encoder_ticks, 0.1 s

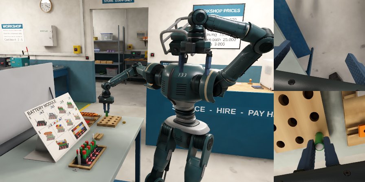R joints 81 118 -106 105 -93 66 -47, 185 -592 65, 0 0 -100, 56 -83 0, 17. L joints -8 138 43 100 -37 103 -141, 330 255 494, 0 0 -100, 0 100 0, 110. Torso joints 458. Base. Camera 1078 711 610, -67 -71 -23, -73 68 1
2973,3388,837,3243,995,2794,1513,17,1955,3615,2542,3181,1632,3222,445,110,458,0,0,2048

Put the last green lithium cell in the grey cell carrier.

2971,3392,849,3248,997,2805,1513,0,1956,3615,2542,3181,1632,3222,445,110,458,0,0,2048
